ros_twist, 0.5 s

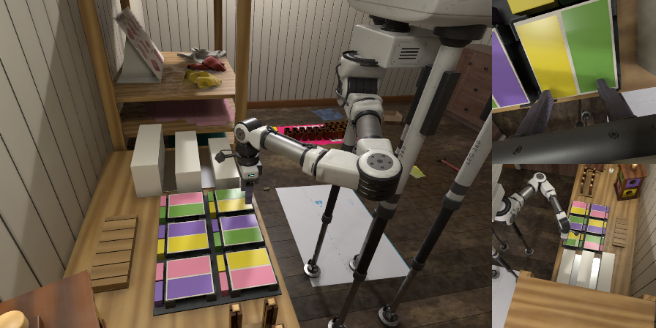R 592 75 53, 0 6 -100, 1 -100 -6, 62. Base. Camera 753 798 659, -18 -82 -55, -98 19 4

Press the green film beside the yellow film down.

twist: {linear: {x: 0.063, y: 0.002, z: -0.013}, angular: {x: 0.02, y: 0.00, z: 0.00}}
gripper: {position: 0.062}
cmd_vel: {linear: {x: 0.000, y: 0.000}, angular: {z: 0.000}}
